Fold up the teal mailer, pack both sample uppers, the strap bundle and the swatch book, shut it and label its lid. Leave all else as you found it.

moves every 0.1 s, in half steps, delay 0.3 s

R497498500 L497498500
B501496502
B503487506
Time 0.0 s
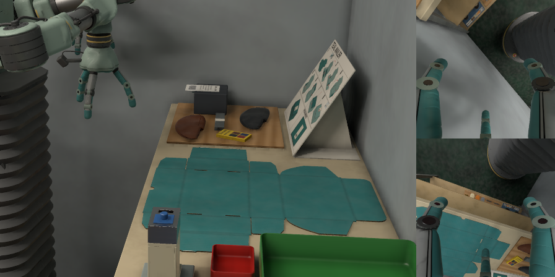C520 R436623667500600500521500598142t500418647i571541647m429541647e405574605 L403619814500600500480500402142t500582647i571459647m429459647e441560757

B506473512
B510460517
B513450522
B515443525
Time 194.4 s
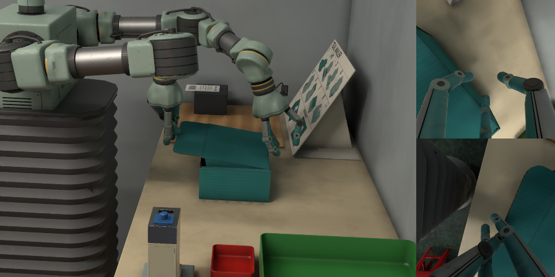C520 R477644674501599513597503475030t500534630i513512656m485508655e485574598 L554648669536593498593464495051t500533647i529483647m471483647e491583728

Rt500497502 L493504501
Rt500498501
hold
hold
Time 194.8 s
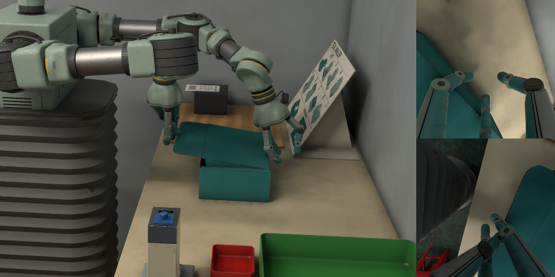C520 R477644674501599514597503475030t500534630i513512656m485508655e485574598 L554653669538593498593462495050t500533647i529483647m472483646e492587727

R499506501501500499500t500501499 L496496504
R500518503500498497500t500501500 L496496507500498500500
R501532501500498492500 L497496508
R503544503499498487500 L499498507
R504550501499500482500t500499501
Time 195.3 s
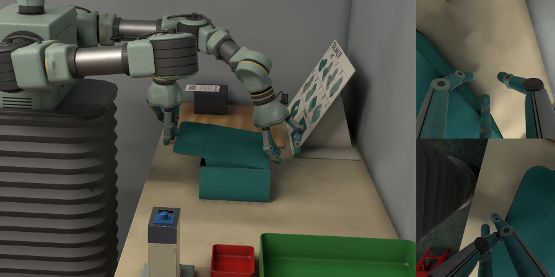C520 R477645674501599514597503475029t500533630i513512656m485508655e485574598 L554653669538593498593462495050t500533647i529483647m472484646e492587727

R507550501500502475500t500498502
R510548501498502467500
R513546501498502462500t500497502
R517544500498502459500t500498501i500502500
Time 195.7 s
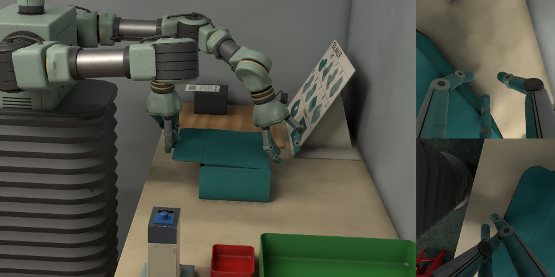C520 R478651675507599513597497476030t500534630i513512656m485508655e485578600 L554653670538593499593462496049t500533647i529483647m472484646e492587728

R521540501498504459500i500503500
R523526500500504466500t500498502 Li500499499
R523508500500502475500t500496504i501505500
R518484499i502506501
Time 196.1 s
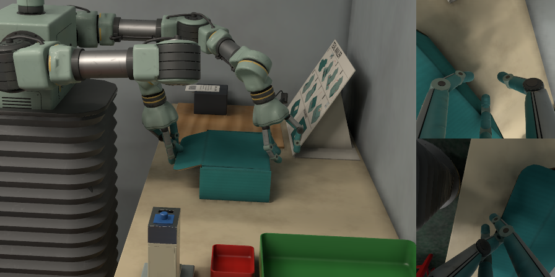C520 R480659675527596512594477475028t500534629i512510655m485508655e487580606 L554653670538593499593462496049t500533647i529484647m472484646e492587728

R513466499t500497503 L494498500m500497501
R511452500500502500500t500497503i502509501 Li501495501
R511446500500502503500t500499501i505511502 Lm499494501
R513444499500502506500t500499501 Li501493501
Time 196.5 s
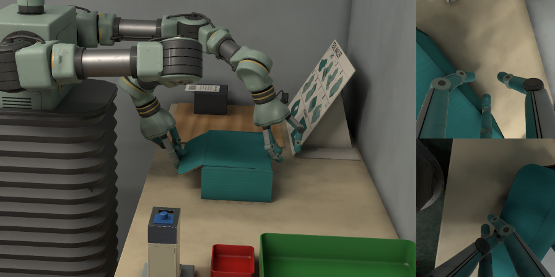C520 R484662675542590512589462474025t500533630i510506654m485508655e487580611 L555653670538593499592462496047t500533647i528487646m472486646e492587728

R516444499i509516504 Li501493501m499493500
R521444498500502506500t500502499i509518504 Li501492501
R525446497501502504500t500501499i509520504 Lm500492500
R531448497501502507500t500502498i509521504m499501500 Li501491501
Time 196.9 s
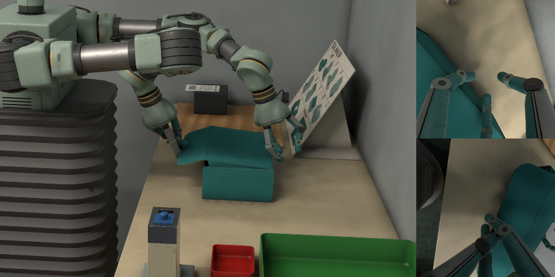C520 R484654675541590512589463474022t500531632i509501652m485508655e486574610 L555652671538592499592462496047t500533647i528487646m471487647e492587728

R534450497501500510500i509523504 Li502491501m500491500
R533456498500500517500t500501499i508522503 Li502490501
R527460498502500524500i506521501 Lm499491501
R518468499502498533500i507518500
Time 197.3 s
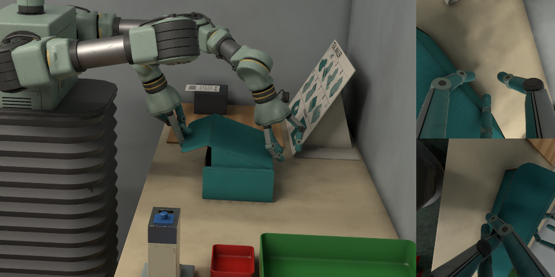C520 R487646675538592512590466474025t500533630i511504654m485508655e485568605 L555652671538592499592462496048t500533647i528486646m471486646e492587728

R511472497502496538500 Li501492500
R507478496499486538500t500499501i504511500 Lm499494500
R510482493496478533500i503510500
R513490493496472524500t500498502i502508500 Lm499495500
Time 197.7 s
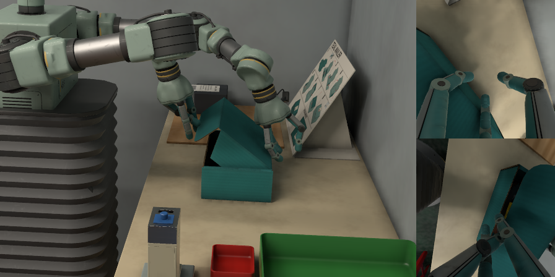C520 R491640675527595512594477475037t500535629i517521657m484508655e483565600 L555652670538593499592462496050t500533647i529483647m472483647e492586728

R516496493496470518500t500499501i502505500
R520508494497476511500i502503500 Li501494500m499496500
R524518496497484506500i501501499
R525524497i500499499 Li501495500m499497500
